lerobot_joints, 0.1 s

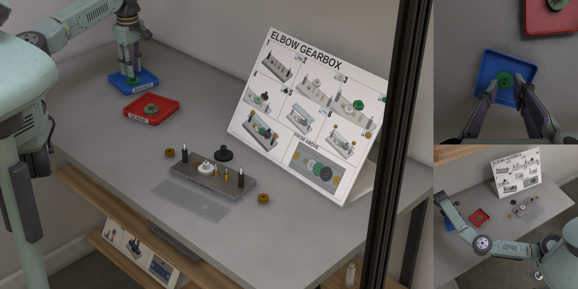R joints -50 99 86 55 85 98 87, 838 255 56, 0 0 -100, -100 3 0, 30. Torso joints 618. Base. Camera -470 -1032 981, 67 50 -55, 59 -81 -2
{"j1.pos": -50.3, "j2.pos": 98.9, "j3.pos": 85.7, "j4.pos": 54.7, "j5.pos": 85.2, "j6.pos": 98.5, "j7.pos": 86.5, "grip.pos": 25, "t1.pos": 618.0, "forward.pos": 0.0, "left.pos": 0.0, "turn_left.pos": 0.0}

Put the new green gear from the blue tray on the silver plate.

{"j1.pos": -50.2, "j2.pos": 98.7, "j3.pos": 85.8, "j4.pos": 54.4, "j5.pos": 85.4, "j6.pos": 98.3, "j7.pos": 86.8, "grip.pos": 25, "t1.pos": 617.9, "forward.pos": -0.2, "left.pos": -0.1, "turn_left.pos": 0.0}
